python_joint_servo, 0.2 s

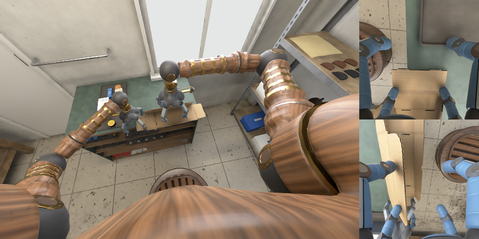R joints 38 81 -96 125 78 -90 -49, 514 -64 226, 1 1 -100, -74 67 0, 129, tips 0 -74 179, 75 0 179, 0 75 179, -75 1 179. L joints 57 49 -96 105 47 -96 -84, 604 216 23, 2 3 -100, 68 74 3, 150, tips 0 84 178, 84 0 179, 1 -85 179, -84 1 179. Torso joints 373. Base. Camera 99 -15 840, 49 -11 -87, -22 -98 0
right.servo_j([0.656, 1.411, -1.677, 2.188, 1.367, -1.571, -0.863])
right.gripper.move(0.129)
right.move_thumb(0.000, -0.074, 0.179)
right.move_index(0.075, 0.000, 0.179)
right.move_middle(0.000, 0.075, 0.179)
right.move_ring(-0.075, 0.001, 0.179)
left.servo_j([0.988, 0.858, -1.675, 1.834, 0.823, -1.671, -1.465])
left.gripper.move(0.150)
left.move_thumb(0.000, 0.084, 0.178)
left.move_index(0.084, 0.000, 0.179)
left.move_middle(0.001, -0.085, 0.179)
left.move_ring(-0.084, 0.001, 0.179)
torso.move(0.373)
base.move(0.000, 0.000, 0.000)

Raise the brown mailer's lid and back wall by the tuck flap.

right.servo_j([0.659, 1.405, -1.688, 2.205, 1.366, -1.570, -0.850])
right.gripper.move(0.130)
right.move_thumb(0.000, -0.075, 0.179)
right.move_middle(-0.001, 0.074, 0.180)
right.move_ring(-0.073, 0.001, 0.179)
left.servo_j([0.974, 0.856, -1.679, 1.814, 0.816, -1.673, -1.458])
left.gripper.move(0.146)
left.move_thumb(0.000, 0.084, 0.179)
left.move_middle(-0.002, -0.082, 0.180)
left.move_ring(-0.082, 0.003, 0.179)
torso.move(0.371)
